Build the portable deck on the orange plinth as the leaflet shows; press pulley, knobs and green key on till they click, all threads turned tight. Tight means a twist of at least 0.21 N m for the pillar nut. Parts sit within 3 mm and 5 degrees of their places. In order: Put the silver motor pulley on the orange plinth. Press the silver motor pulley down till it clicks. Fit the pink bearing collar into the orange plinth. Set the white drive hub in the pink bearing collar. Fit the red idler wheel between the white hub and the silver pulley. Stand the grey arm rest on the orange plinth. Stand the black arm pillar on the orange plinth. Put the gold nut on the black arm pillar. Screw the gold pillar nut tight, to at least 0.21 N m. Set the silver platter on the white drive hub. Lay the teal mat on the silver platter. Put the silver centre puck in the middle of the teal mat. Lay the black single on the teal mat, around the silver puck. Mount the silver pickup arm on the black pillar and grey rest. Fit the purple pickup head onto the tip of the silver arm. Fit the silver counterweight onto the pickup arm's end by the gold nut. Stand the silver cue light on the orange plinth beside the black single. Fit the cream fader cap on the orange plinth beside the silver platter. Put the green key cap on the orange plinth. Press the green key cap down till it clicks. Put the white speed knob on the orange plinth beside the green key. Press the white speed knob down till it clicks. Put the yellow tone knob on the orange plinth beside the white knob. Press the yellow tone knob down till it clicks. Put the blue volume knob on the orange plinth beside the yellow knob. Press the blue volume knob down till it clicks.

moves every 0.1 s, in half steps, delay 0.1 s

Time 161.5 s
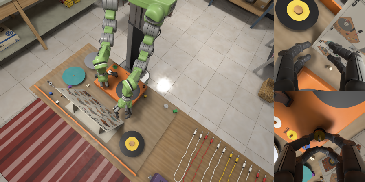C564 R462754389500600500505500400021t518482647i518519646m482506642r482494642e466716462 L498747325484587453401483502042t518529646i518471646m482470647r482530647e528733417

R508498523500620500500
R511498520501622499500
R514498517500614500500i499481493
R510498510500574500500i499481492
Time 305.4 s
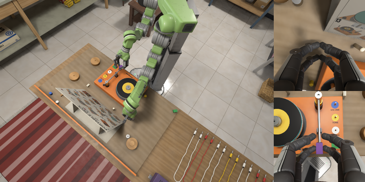C564 R490741419473591467422500562012t518485645i518513644m482515646r482484646e533721501 L510761328500600500411500546000t518507646i518494646m482494646r482506646e540722395

R503508503t500514494m500476488r500524488
R501508501t500507497i500489495m500478490r500522490
R501508501t500500501i500500501m500488495r500512495
R503508503t500493502i500510504m500498499r500502499
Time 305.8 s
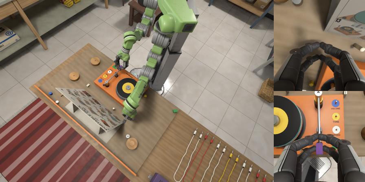C564 R490743419474591467422500562000t518492643i518504641m482514645r482485645e533723502 L510761328500600500411500546000t518507646i518494646m482494646r482506646e540722395

R503506503t500492503i500511504m500499500r500501500
Rt500495501i500507502m500496499r500504499
Rt500506497i500492496m500485494r500514494 Li500503499
Rt500515493i500480490m500476488r500524489
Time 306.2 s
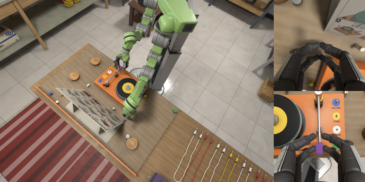C564 R490744419473591467422500562011t518485645i518512644m482515646r482484646e533723502 L510761328500600500411500546000t518507646i518494646m482494646r482506646e540722395

Rt500514494i500480490m500476488r500524488
Ri500487494
Rt500503498i500495497m500483492r500518492
Rt500493502i500508503m500496498r500505498
Rt500486504i500518505m500506501r500495501 Lr500497499
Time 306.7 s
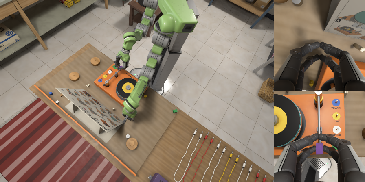C564 R490744419473591467422500562000t518492642i518504641m482514645r482485645e533723502 L510761328500600500411500546000t518507646i518494646m482494646r482506646e540722395

Rt500486505i500519506m500507502r500493502
Rt500491503i500513504m500507502r500492502 Lm500503499
Rr500495501
Rm500501500r500499500
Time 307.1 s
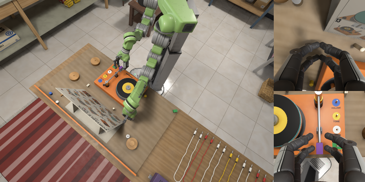C564 R490744419473591467422500562028t518478647i518521647m482521647r482479647e533723502 L510761328500600500411500546000t518507646i518494646m482493646r482507646e540722395

Lr500497498
Rt500501500
Ri500499500
hold
Lr500497499
hold
Lm500504498
L501496501
R501482504 L500482494500490500500t500503500i500498500m500498500r500502500
R500466506e499492496 L501466484500478500500t500513501i500487501m500486501r500513501e496468482
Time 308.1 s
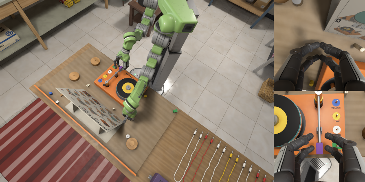C564 R490744419474591467422500562026t518478647i518521647m482521647r482478647e533723502 L510761327500600500411500546000t518507646i518494646m482494646r482507646e540722395

R486460520e496494493 L500464469500470500500t500520500i500479501m500478501r500521501e493458470
R467472538503500500500e492500497 L500472455500468500500t500518500r500520501e490460459
R446492559506502503500 L499484445500466500500t500510500i500488500r500512500e489472449
R435508574504502504500e484502538 L496492442499466501500t500503500m500496500e490480448
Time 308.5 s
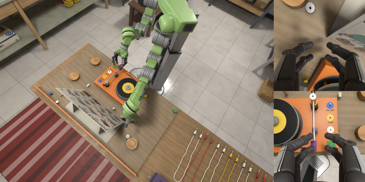C564 R485737424473591468422499562026t518478647i518521647m482521647r482478647e532722502 L510755320500600500403500526035t518526646i518475647m482474647r482526647e538715390

R429520582506502503500 L496500442499466501500r500501500
R426520585507502504500 L499504442497466500500
R426522585506502506500 L501512445497466500500t500499500r500499500
R428522583506502506500 L499518448497466500500i500501500m500501500
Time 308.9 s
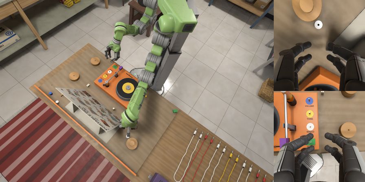C564 R470741440470591471423494563026t518478647i518521647m482521647r482478647e528724511 L509756307500600501400500502039t518528647i518472647m482472647r482528647e536710379

R426520585507502504500 L499522453497468500500
R426520585507502504500 L499522465496474501500r500499500
R426520585506502506500 L500514480496484501500m500501500
R428522583506502506500e477518523 Le499500496
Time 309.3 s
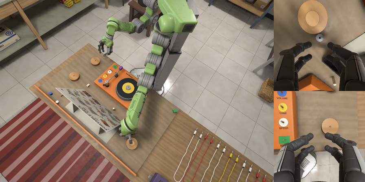C564 R455746457467591475423490564026t518478647i518521647m482521647r482478647e525726518 L508761298500600501402501482038t518527647i518473647m482473647r482527647e534707371

R429520582506502506500 L501498501499498501500
R432520579506502506500
R438518571
R446516562504502504500
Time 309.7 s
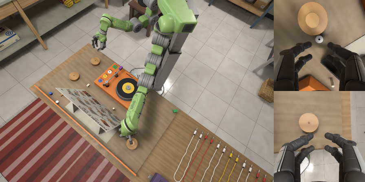C564 R440750473464591478424485564026t518478647i518521647m482521647r482478647e521729523 L508761298500600500402500480038t518527647i518473647m482473647r482527647e534706370

R456512552
R466510542503502503500
R480504525
R494500511501500501500
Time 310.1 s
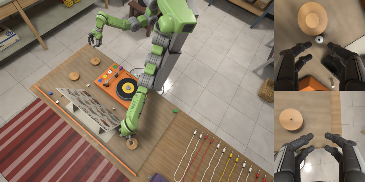C564 R431753483463591481425483564026t518478647i518521647m482521647r482478647e517730526 L508761298500600500402500480038t518527647i518473647m482473647r482527647e534707370

hold
hold
hold
hold
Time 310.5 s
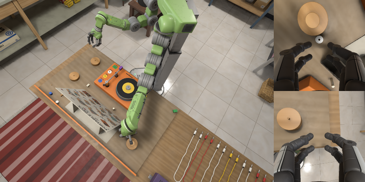C564 R431753483462591481425482564026t518478647i518521647m482521647r482478647e517730526 L508761298500600500402500480038t518527647i518473647m482473647r482527647e534707370

L503516503
L503534503
L503546503
L503542503
L501536504
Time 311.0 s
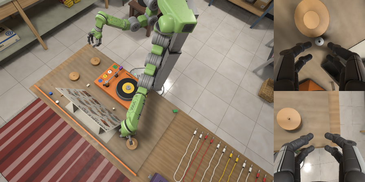C564 R431753483462591481425482564026t518478647i518521647m482521647r482478647e517730526 L508767298500600500402500480038t518527647i518473647m482473647r482527647e534709370

L501526504
L501512504
hold
hold
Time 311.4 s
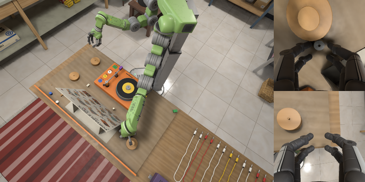C564 R431753483462591481425482564026t518478647i518521647m482521647r482478647e517730526 L508773298500600500402500480038t518527647i518473647m482473647r482527647e535712371

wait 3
L503496503
hold
hold
Lt500495500i500506500m500506500r500494500
Lt500489500i500512500m500512500r500489500
L503498506t500488500i500512500m500512500r500488500
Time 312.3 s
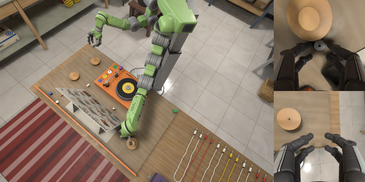C564 R431753483462591481425482564026t518478647i518521647m482521647r482478647e517730526 L508773298500600500402500480028t518522647i518478647m482478647r482522647e535712371

Lt500495499i500508498m500507498r500493498
Lt500490496i500517493m500515494r500485494
L503498503t500483492i500526487m500522489r500478489
R500500506497508500500 L503490503t500481491i500527487m500521489r500479489
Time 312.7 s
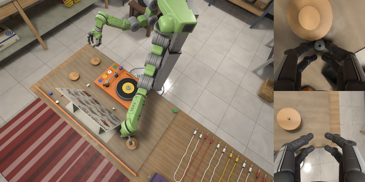C564 R431753483462591481425482564026t518478647i518521647m482521647r482478647e517730526 L508773298500600500402500480020t518518646i518483646m482490644r482510643e535713371

R497502508493522496500 L503480503t500479491i500528487m500516492r500484492
R496502513487532493500 L503468503r500485493
R494502514486534492500 L501462504t500480492
R496504516486534492500 L501458504
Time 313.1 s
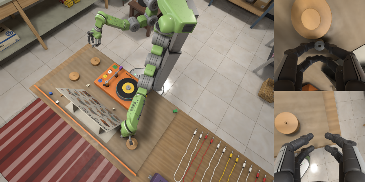C564 R430754485462591482436489576026t518478647i518521647m482521647r482478647e516730526 L508769298500600500402500480018t518517646i518483646m482495642r482506642e535712371

R497502514487536493500 L501460504
R496502513487536493500 L501470501
R496502513487536493500 L503484503
R496504513487534493500 L503494503
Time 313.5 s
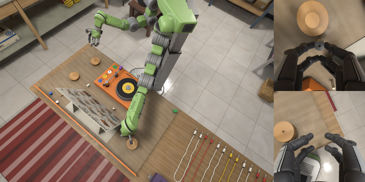C564 R428754487463591482457500590026t518478647i518521647m482521647r482478647e515731526 L508763298500600500402500480018t518517646i518483646m482495642r482505642e535708371

R496504513487534493500
R496504516487536493500
R496502516487536493500
R497502514487536493500
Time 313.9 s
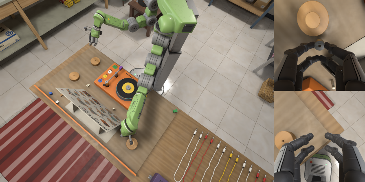C564 R427755490464592483481510598026t518478647i518521647m482521647r482478647e514732527 L508763298500600500402500480018t518517646i518483646m482495642r482505642e535708370

R496502513487536493500
R496502513487536493500
R496504513487534493500
R496504513487534493500
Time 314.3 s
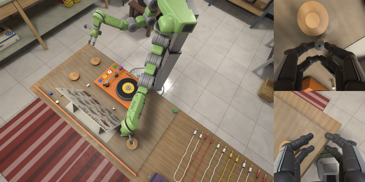C564 R426756492464592484507519598026t518478647i518521647m482521647r482478647e513733527 L508762298500600500402500480018t518517646i518483646m482495642r482505642e535708370

R494502514487536493500
R496502516489536494500
R497504514489536494500
R496502513489536494500
